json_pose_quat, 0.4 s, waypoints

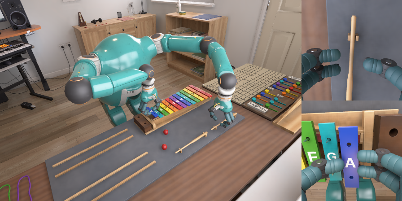R 371 -74 84, -2 4 -100, -9 -100 -4, 16, tips 0 -18 130, 12 15 130, -12 15 130. L 633 146 42, -1 0 -100, -100 9 1, 29, tips 0 24 130, 12 -22 131, -12 -22 131. Base. Camera 956 -511 662, -66 49 -57, 64 77 -7
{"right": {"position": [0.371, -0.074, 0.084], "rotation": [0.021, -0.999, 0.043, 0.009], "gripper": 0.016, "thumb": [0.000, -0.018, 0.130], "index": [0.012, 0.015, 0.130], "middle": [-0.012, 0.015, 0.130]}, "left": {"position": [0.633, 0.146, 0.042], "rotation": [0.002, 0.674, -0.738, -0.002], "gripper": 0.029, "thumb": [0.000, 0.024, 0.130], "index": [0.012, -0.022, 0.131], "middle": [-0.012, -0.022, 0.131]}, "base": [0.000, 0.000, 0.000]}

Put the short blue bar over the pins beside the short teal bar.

{"right": {"position": [0.371, -0.074, 0.068], "gripper": 0.001, "thumb": [0.000, -0.012, 0.126], "index": [0.012, 0.011, 0.128], "middle": [-0.012, 0.011, 0.128]}, "left": {"thumb": [0.000, 0.025, 0.130]}}
